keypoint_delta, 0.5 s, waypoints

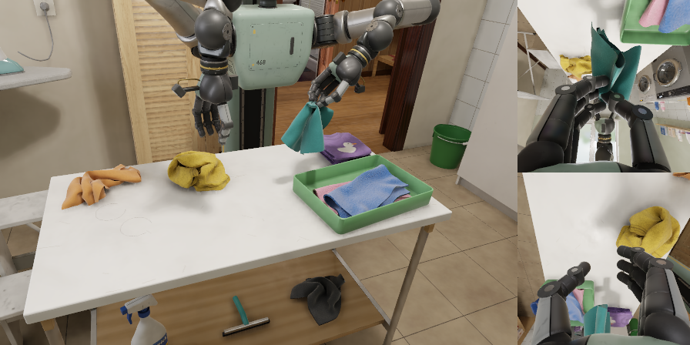R -90 374 805, 0 100 1, -56 -1 83, 40, tips 0 -30 145, 23 28 147, 0 28 147, -23 28 147. L 171 345 950, -64 70 -32, 42 -3 -91, 0, tips 0 5 143, 23 -2 144, 0 -12 147, -23 -2 144. Base. Camera 1374, 2 51 86, 100 -3 0

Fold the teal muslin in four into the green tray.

R500500500503500497498500504t500500500i500500500m500500500r500500500 L530523502460443491460442491t500492497i500500500m500511496r500501500 B500500500
